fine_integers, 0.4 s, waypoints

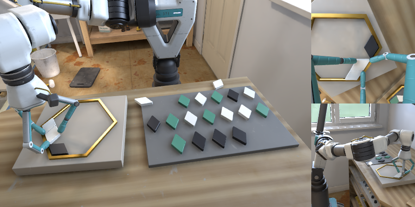R 595 -361 21, 0 0 -100, 51 -86 0, 41, tips 0 -26 166, 24 13 167, -24 13 167. Base. Camera 994 -83 458, -77 1 -63, 5 100 -5
59494,-36053,2149,30242,8363,7,4107,0,-2628,16627,2379,1346,16739,-2372,1330,16707,0,0,0

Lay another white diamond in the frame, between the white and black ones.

59550,-36048,2686,30244,8363,4,4869,0,-2998,16771,2606,1525,16812,-2706,1537,16928,-4,-9,0
